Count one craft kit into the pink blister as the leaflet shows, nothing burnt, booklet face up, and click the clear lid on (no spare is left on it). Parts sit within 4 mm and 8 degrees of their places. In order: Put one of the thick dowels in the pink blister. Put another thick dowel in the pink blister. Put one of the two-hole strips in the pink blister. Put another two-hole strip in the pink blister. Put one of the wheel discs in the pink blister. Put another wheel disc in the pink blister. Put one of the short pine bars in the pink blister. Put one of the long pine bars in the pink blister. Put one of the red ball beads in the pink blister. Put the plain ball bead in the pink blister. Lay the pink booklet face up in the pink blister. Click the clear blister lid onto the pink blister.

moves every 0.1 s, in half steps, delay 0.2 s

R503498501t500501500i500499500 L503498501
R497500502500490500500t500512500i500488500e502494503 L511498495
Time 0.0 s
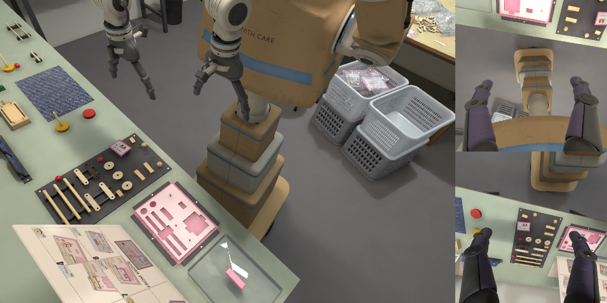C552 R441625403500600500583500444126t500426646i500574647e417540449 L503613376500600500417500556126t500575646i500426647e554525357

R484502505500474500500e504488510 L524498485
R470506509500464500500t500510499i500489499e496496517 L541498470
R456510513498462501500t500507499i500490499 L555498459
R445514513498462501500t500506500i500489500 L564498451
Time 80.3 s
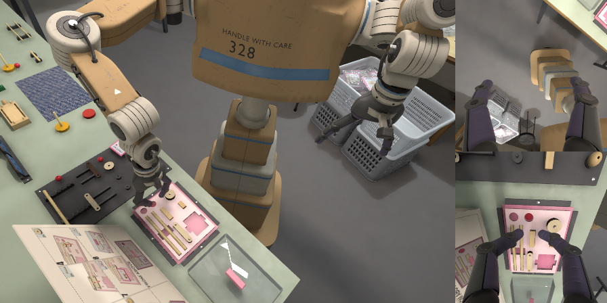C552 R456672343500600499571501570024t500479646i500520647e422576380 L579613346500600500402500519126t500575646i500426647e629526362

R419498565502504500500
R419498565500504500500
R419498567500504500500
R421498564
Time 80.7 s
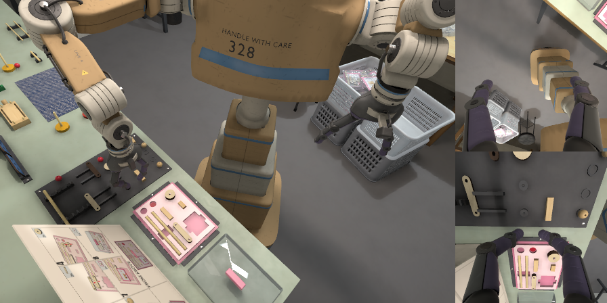C552 R438672356500600499573500568024t500479646i500520647e407576396 L578613346500600500402500519126t500575646i500426647e629526362

R421498564502504500500
R423498564
R432500557500504502500e475496564
R444500547500504502500
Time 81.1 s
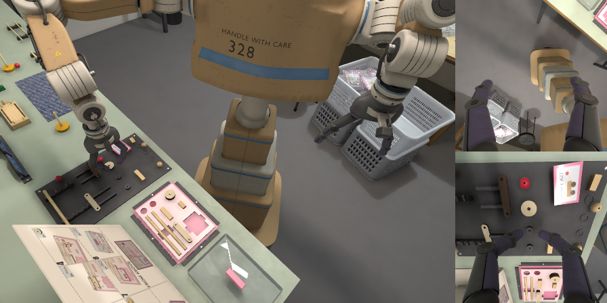C552 R420672370501600499575500566024t500479646i500520647e397576414 L578613346500600500402500519126t500575646i500426647e629526362

R464502532
R482506517
R495504507500502502500
hold
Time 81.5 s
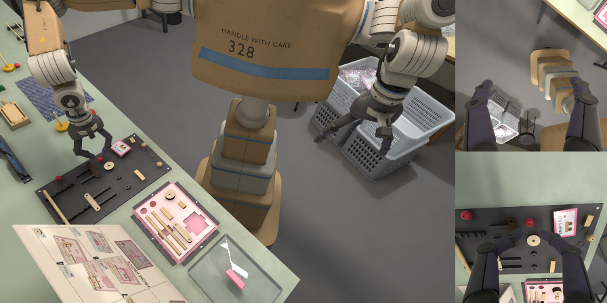C552 R410673378501600499576500565024t500479646i500520647e395575422 L578613346500600500402500519126t500575646i500426647e629526362

R502496502500500500500
hold
hold
hold
hold
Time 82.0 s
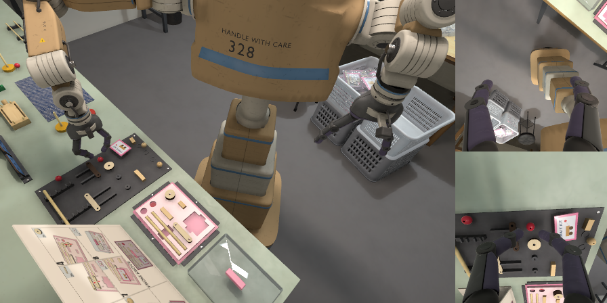C552 R409674379500600500577500564024t500479646i500520647e395576423 L578613346500600500402500519126t500575646i500426647e629526362

R504496499
hold
R504498499
hold
R502496502
